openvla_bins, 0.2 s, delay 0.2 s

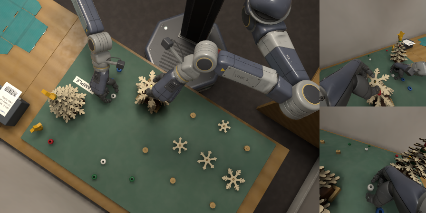R -191 -46 1160, 33 37 87, -54 83 -15, 20, tips 15 23 124, 15 72 126, 6 43 74, -10 40 66, -22 39 59. L -25 -68 954, -38 -8 92, 54 -83 14, 14, tips 16 -25 125, 15 -64 126, 6 -44 68, -10 -41 61, -22 -40 55. Base. Camera 1173, 0 -12 -99

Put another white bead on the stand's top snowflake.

128 128 128 128 128 128 52 128 128 128 128 128 128 128 128 128 128 128 128 128 128 128 127 128 130 128 128 128 0 128 128 128 128 128 128 128 128 128 128 128 128 128 128 128 128 128 128
